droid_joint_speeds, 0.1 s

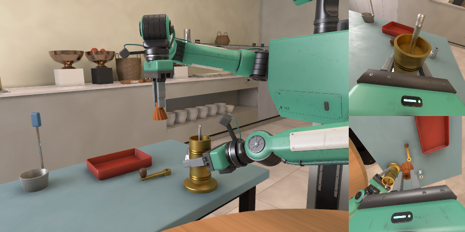R joints 102 30 -91 85 -79 96 -118, 644 -135 232, -1 0 -100, -10 -100 0, 20. L joints 77 37 -102 106 -135 4 -150, 588 -42 74, 32 -89 -33, -94 -34 0, 59. Torso joints 576. Camera 978 510 334, -50 -84 -19, -86 52 -3

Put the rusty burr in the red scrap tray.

[-0.18, 0.22, -0.13, -0.17, -0.16, -0.18, -0.41, 1.00, 0.05, 0.01, 0.00, 0.04, 0.02, 0.03, 0.02, 0.56, -0.004]
